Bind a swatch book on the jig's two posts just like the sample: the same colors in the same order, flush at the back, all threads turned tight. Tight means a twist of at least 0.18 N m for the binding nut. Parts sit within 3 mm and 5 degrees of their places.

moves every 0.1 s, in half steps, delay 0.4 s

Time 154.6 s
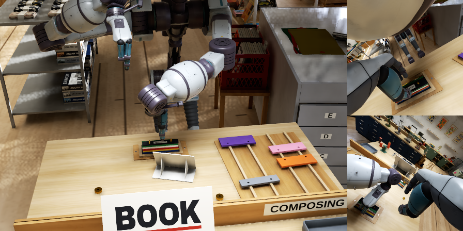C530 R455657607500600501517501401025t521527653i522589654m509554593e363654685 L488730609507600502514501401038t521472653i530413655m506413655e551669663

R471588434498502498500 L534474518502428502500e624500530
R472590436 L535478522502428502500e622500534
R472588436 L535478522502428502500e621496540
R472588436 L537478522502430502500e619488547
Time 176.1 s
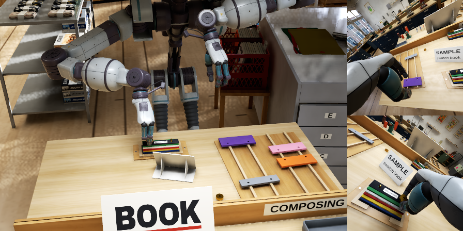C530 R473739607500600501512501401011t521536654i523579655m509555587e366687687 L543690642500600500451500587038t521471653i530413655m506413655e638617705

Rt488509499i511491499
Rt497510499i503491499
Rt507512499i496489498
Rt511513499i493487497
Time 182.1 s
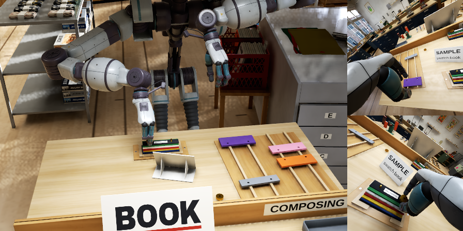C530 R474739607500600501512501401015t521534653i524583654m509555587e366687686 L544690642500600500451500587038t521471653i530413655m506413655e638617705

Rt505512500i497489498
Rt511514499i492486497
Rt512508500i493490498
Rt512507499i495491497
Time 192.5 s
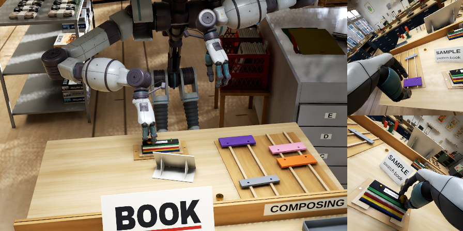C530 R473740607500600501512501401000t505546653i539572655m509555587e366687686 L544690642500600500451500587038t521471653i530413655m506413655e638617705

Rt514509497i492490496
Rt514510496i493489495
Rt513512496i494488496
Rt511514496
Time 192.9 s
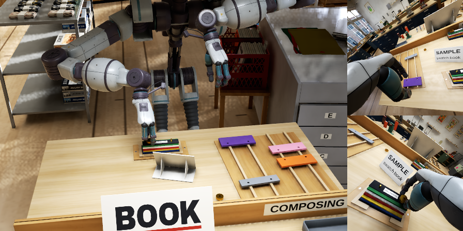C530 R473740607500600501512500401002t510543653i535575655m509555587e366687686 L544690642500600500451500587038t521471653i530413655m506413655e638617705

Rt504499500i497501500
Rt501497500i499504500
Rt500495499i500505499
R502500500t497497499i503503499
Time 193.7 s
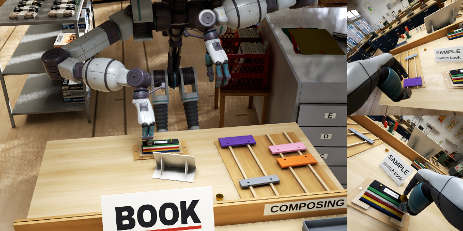C530 R474740607500600501512501401014t521534653i524582654m509555587e366687686 L544690642500600500451500587038t521471653i530413655m506413655e638617705

Rt501511500i500490499
Rt510513499i494487497
Rt512513498i493487496
Rt511507499i494491497
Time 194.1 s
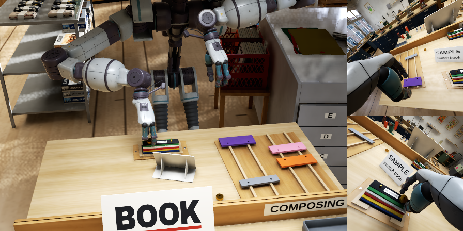C530 R473740607500600501512501401006t504539653i540577654m509555587e367687686 L544690642500600500451500587038t521471653i530413655m506413655e638617705

Rt512506499
Ri494492496
Rt513508498i493491496
Rt513509497i492491496
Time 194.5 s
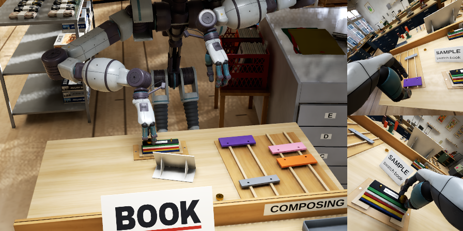C530 R474740607500600501512501401000t506546653i539571654m509555587e367687686 L544690642500600500451500587038t521471653i530413655m506413655e638617705

Rt514510496i493490496
Rt514512496i494489496
Ri496488496
Rt511515496
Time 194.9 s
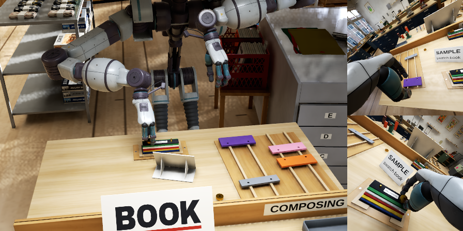C530 R473740607500600501512501401003t511541654i534575655m509555587e366687686 L544690642500600500451500587038t521471653i530413655m506413655e638617705

Rt503499500i498503500
Rt501496499i499506500
Rt499496499i501505500
Rt494499500i507502500
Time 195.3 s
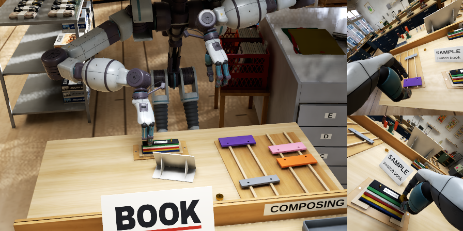C530 R473740607500600501512501401009t519537654i525577655m509555587e366687687 L543690642500600500451500587038t521471653i530413655m506413655e638617705

Rt487504500i513497500
Rt483509500i515493500
Rt488510499i511491499
Rt497510500i503491499
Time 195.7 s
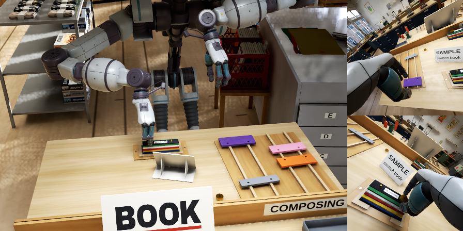C530 R474740607500600501512501401015t520533653i524583655m509555587e366687686 L544690642500600500451500587038t521471653i530413655m506413655e638617705

Rt507512499i496488497
Rt511513499i493487497
Rt512508499i494490497
Rt512507499
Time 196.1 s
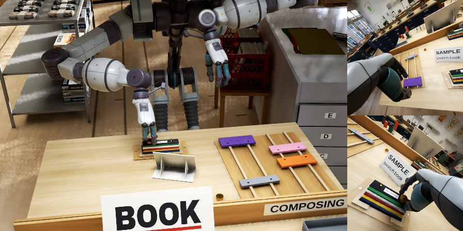C530 R473740607500600501512501401003t503541653i541575654m509555587e367687686 L544690642500600500451500587038t521471653i530413655m506413655e638617705

Rt513507499i494491496
Rt513508498i493491496
Rt514509497i493491495
Rt514510497i493490496
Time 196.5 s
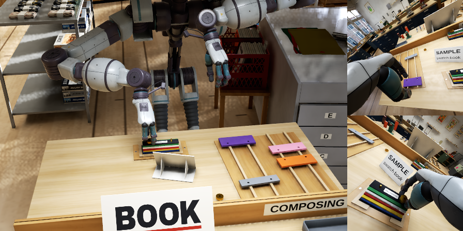C530 R473740607500600501512501401000t506545653i538572655m509555587e366687686 L544690642500600500451500587038t521471653i530413655m506413655e638617705

Rt514511496i494489495
Rt513512496i494488496
Rt512513496
Rt505498500i497502500
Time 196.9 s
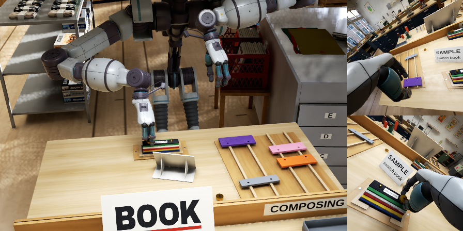C530 R473740607500600501512501401004t512541653i532576655m509555587e366687686 L544690642500600500451500587038t521471653i530413655m506413655e638617705

Rt502496500i499505500
Rt501495500i500506500
Rt497497500i505503500
Rt489501500i511499500
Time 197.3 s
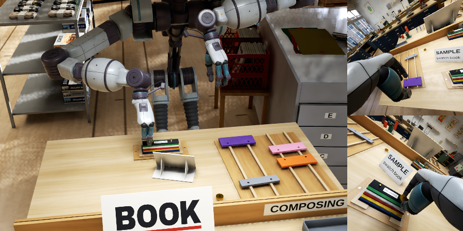C530 R473740607500600501512501401008t520538653i524578654m509555587e366687687 L543690642500600500451500587038t521471653i530413655m506413655e638617705

Rt484507500i515494500
Rt485510500i514491500
Rt494510500i507491500
Rt503512499i498489498
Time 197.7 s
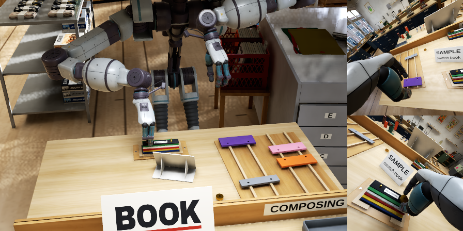C530 R474740607500600501512501401016t519533653i526583654m509555587e367687686 L544690642500600500451500587038t521471653i530413655m506413655e638617705

Rt510513498i493487496
Rt512508499i493489497
Rt512507500i494490497
Rt512507499
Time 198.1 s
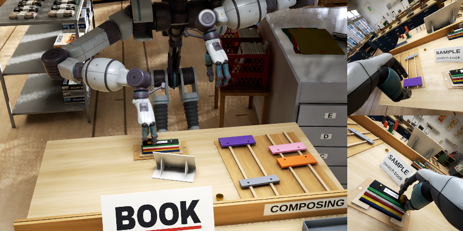C530 R473740607500600501512501401001t504543654i541574655m509555587e367687686 L544690642500600500451500587038t521471653i530413655m506413655e638617705

Rt512508498i494490496
Rt512509497i493490495
Rt513509496i492490495
Rt513511496i493489495
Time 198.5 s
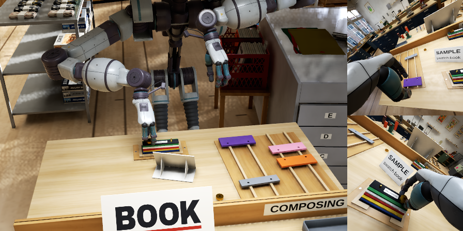C530 R473740607500600501512501401000t508544654i537573655m509555587e366687686 L544690642500600500451500587038t521471653i530413655m506413655e638617705

Rt512512496i494488496
Rt511514496i496488496
Rt504500500i497501500
Rt502498500i499504500
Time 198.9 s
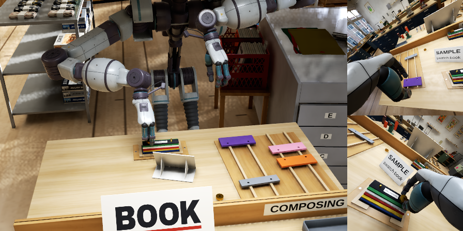C530 R473740607500600501512501401006t514539653i530577655m509555587e366687686 L544690642500600500451500587038t521471653i530413655m506413655e638617705

Rt501496499i500505500
Rt498497499i502504500
Rt492500500i508501500
Rt485504500i514496500
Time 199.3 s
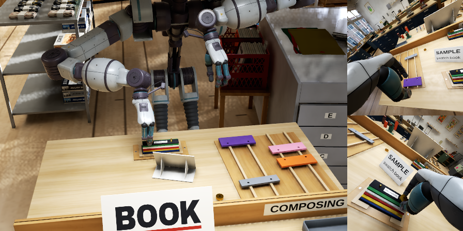C530 R473740607500600501512501401010t521536654i523579655m509555587e366687687 L543690642500600500451500587038t521471653i530413655m506413655e638617705

Rt484509500i515492500
Rt490510500i510491500
R500502500t499511500i501490499
Rt508513499i495487497
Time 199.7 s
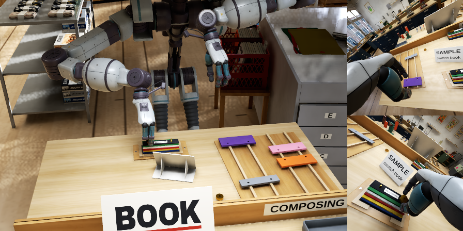C530 R474740607500600501512501401015t516534653i529583655m509555587e367687686 L544690642500600500451500587038t521471653i530413655m506413655e638617705

Rt512513498i493486496
Rt512507499i494491497
hold
Rt513507499i494492496
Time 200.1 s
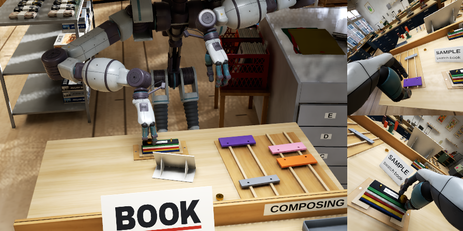C530 R473740607500600501512501401000t505545653i540572654m509555587e367687686 L544690642500600500451500587038t521471653i530413655m506413655e638617705

Rt513508498i494491496
Rt514508497i493491495
Rt515510497i493490496
Rt514511496i493489496
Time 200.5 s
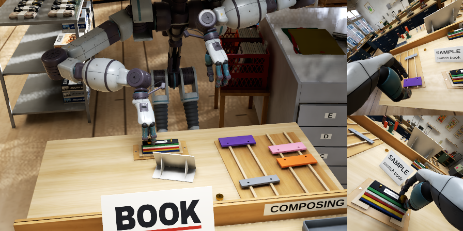C530 R473740607500600500512500401000t508544653i537572655m509555587e366687686 L544690642500600500451500587038t521471653i530413655m506413655e638617705

Rt513513496i494488496
Rt511514496i497488496
Rt504499500i498503500
Rt501496499i500506500
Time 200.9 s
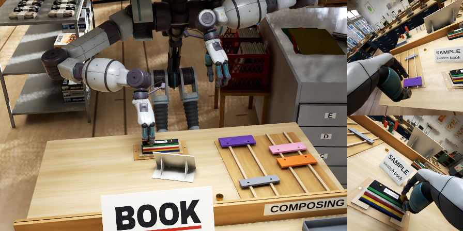C530 R473740607500600501512501401007t514539653i530577655m509555587e366687686 L544690642500600500451500587038t521471653i530413655m506413655e638617705

Ri501506500
Rt495498500i506503500
Rt488502500i512498500
Rt483507500i515493500
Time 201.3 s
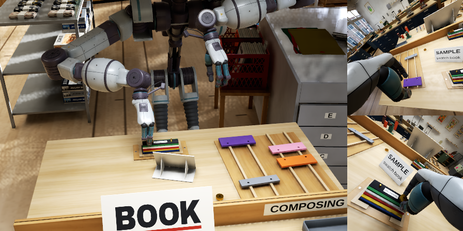C530 R473740607500600501512501401011t521536654i523579655m509555587e366687687 L543690642500600500451500587038t521471653i530413655m506413655e638617705

Rt486509500i513491500
Rt495510500i505490499
Rt506512500i497488498
Rt511514498i492486496
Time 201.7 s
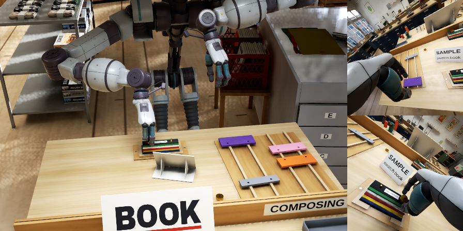C530 R474740607500600501512501401014t513534653i533582655m509555587e367687686 L544690642500600500451500587038t521471653i530413655m506413655e638617705

Rt512508500i493490497
Rt512507499
Rt513507499i495491496
Rt513508498i494490496
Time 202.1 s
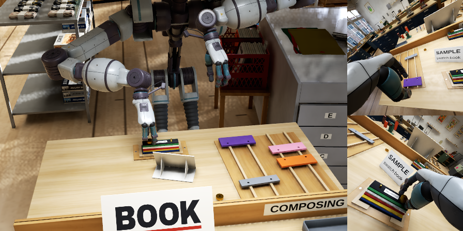C530 R473740607500600501512501401000t505545653i540572654m509555587e367687686 L544690642500600500451500587038t521471653i530413655m506413655e638617705

Rt513509497i493490495
Rt513510497i492490496
Rt513511496i493489495
Rt512513496i494488496
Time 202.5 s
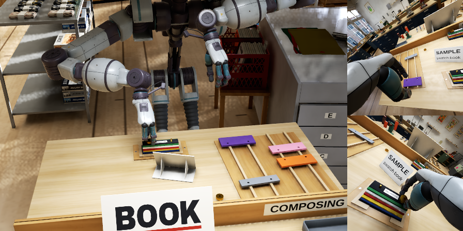C530 R473740607500600501512501401001t509543654i537574655m509555587e366687686 L544690642500600500451500587038t521471653i530413655m506413655e638617705

Rt511514496
Rt504499500i497501500
Rt502497499i499504500
Rt500495499i499505500
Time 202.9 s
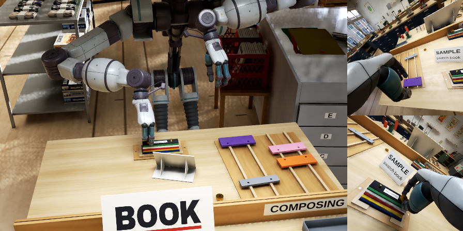C530 R473740607500600501512501401008t517538654i528578655m509555587e366687686 L544690642500600500451500587038t521471653i530413655m506413655e638617705

Rt497497500i503503500
Rt490500500i509500500
Rt485506500i515495500
Rt484510500i515492500
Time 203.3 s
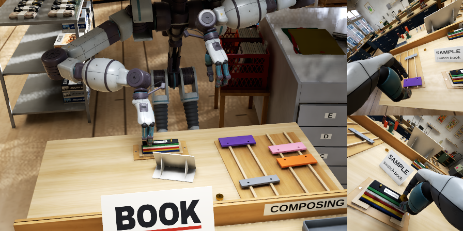C530 R473740607500600501512501401012t521535653i524581655m509555587e366687687 L544690642500600500451500587038t521471653i530413655m506413655e638617705

Rt491510500i508491500
Rt501511499i500490498
Rt510513499i494487497
Rt512513498i493487496
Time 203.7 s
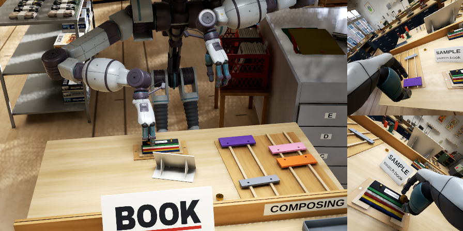C530 R474740607500600501512501401011t509536653i536580655m509555587e367687686 L544690642500600500451500587038t521471653i530413655m506413655e638617705

Rt511507500i494490497
Rt511507499i494491496
Rt513506499i494491496
Rt513507498i493491496
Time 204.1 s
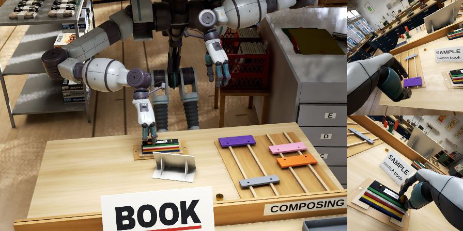C530 R473740607500600501512501401000t506546653i539571654m509555587e367687686 L544690642500600500451500587038t521471653i530413655m506413655e638617705

Rt514509497i493491496
Rt514510496i493490495
Rt514512496i494489496
Rt513513496i496488496
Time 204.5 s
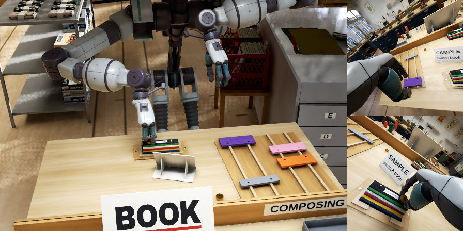C530 R473740607500600501512501401001t509543654i536574655m509555587e366687686 L544690642500600500451500587038t521471653i530413655m506413655e638617705

Ri498488496
Rt503498500i498503500
Rt501496499i499506500
Rt499496499i501505500
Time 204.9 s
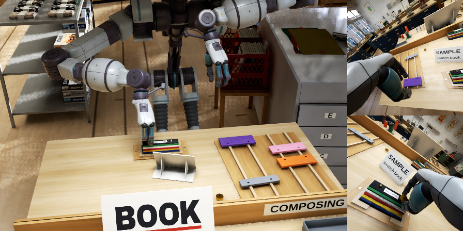C530 R473740607500600501512501401008t517537654i526577655m509555587e366687686 L543690642500600500451500587038t521471653i530413655m506413655e638617705

Rt494499500i507502500
Rt487504500i513497500
Rt483508500i515492500
Rt488510500i511491500
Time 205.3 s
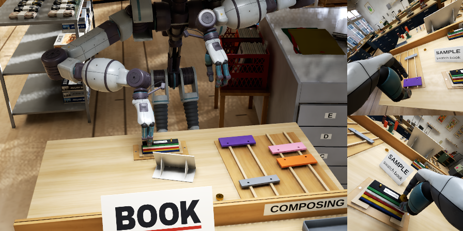C530 R473740607500600501512501401014t521534653i524582655m509555587e366687687 L544690642500600500451500587038t521471653i530413655m506413655e638617705

Rt497510500i503490499
Rt507512499i496488497
Rt512514498i493487496
Rt512508500i493490497
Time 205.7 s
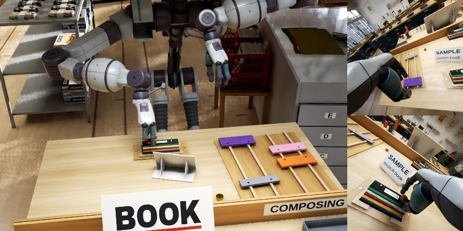C530 R474740607500600501512501401008t506538653i539578655m509555587e367687686 L544690642500600500451500587038t521471653i530413655m506413655e638617705

Rt512507500
Rt512507499i494491496
Rt513508498i494490496
Rt514509497i493490495
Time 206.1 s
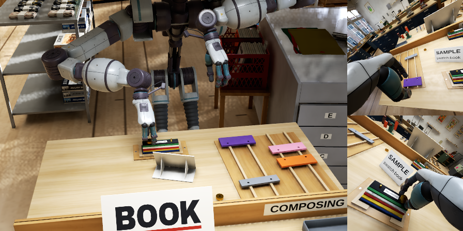C530 R473740607500600501512501401000t506546653i539572654m509555587e367687686 L544690642500600500451500587038t521471653i530413655m506413655e638617705

Rt514509496i493489495
Rt514511496i494489495
Rt513513496i495488496
Rt511514496
